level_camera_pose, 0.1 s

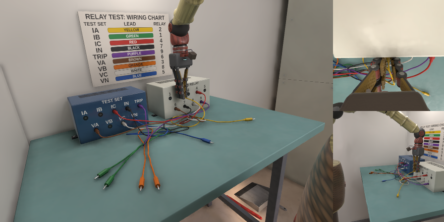R 60 200 807, 1 100 -2, 84 0 55, 10. Base. Camera 309, -2 32 95, 100 7 0
R515550452501600498584500555010 B500500500

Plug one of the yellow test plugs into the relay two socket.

R515550451501600498584500555023
